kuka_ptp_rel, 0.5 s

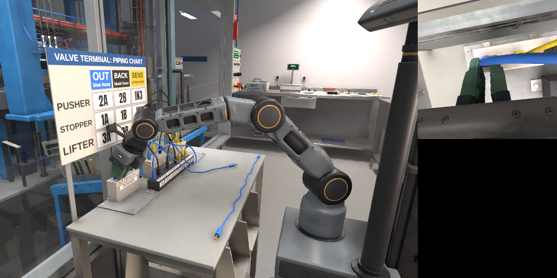R joints -28 38 62 -18 51 34, 657 261 100, 54 2 -84, 2 -100 -1, 11. Torso joints 298. Base. Camera 139 861 408, 34 -90 -26, -93 -36 1

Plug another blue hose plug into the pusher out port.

PTP_REL {A1 -0.02, A2 -0.73, A3 -1.03, A4 0.35, A5 1.59, A6 -0.59}
GRIP(0.4)
